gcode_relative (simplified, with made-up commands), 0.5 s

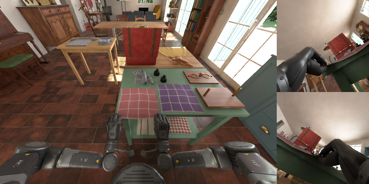R 414 -110 13, 94 1 -34, 34 0 94, 0, tips 15 38 125, 21 54 126, 4 54 126, -12 54 122, -28 58 110. L 416 116 13, 94 -2 -34, -34 1 -94, 2, tips 15 -35 125, 21 -49 125, 4 -54 126, -12 -54 122, -28 -57 110. Base. Head 0 40. Camera 122 0 528, 70 0 -71, 0 -100 0

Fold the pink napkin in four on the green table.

T1 G91 G1 X7.6 Y0.3 Z12.8 A-0.5 B3.5 C0.0 S0.4
T1 M100 (thumb) 1.4 11.9 -3.7
T1 M100 (index) -0.4 -8.4 -2.7
T1 M100 (middle) -0.2 -5.4 -1.9
T1 M100 (ring) 0.0 -3.8 0.1
T1 M100 (little) -0.2 -5.5 0.1
T2 G91 G1 X6.7 Y0.3 Z12.2 A0.0 B4.0 C0.0 S0.0
T2 M100 (thumb) 0.9 -8.1 -2.4
T2 M100 (index) -0.5 1.3 -0.7
T2 M100 (middle) -0.1 4.5 -1.0
T2 M100 (ring) 0.0 5.6 0.1
T2 M100 (little) -0.3 5.5 0.1
